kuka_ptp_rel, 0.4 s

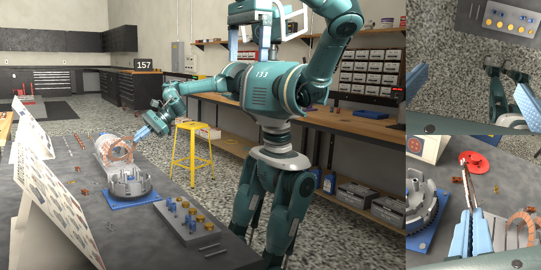R joints 79 40 -94 115 20 -75 53, 560 -128 1052, 84 1 -54, 31 -83 47, 2. L joints -22 137 35 67 130 -108 8, 435 408 1361, 0 0 -100, 0 -100 0, 110. Torso joints 475. Base. Camera 878 1043 1355, -45 -86 -23, -89 46 1

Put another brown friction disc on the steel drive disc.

R: PTP_REL {A1 1.82, A2 -10.13, A3 -8.67, A4 -3.68, A5 -10.66, A6 -4.64, A7 -10.75}
R: GRIP(0.1)
L: PTP_REL {A1 0.04, A2 -0.07, A3 -0.03, A4 0.15, A5 -0.02, A6 0.07, A7 0.06}
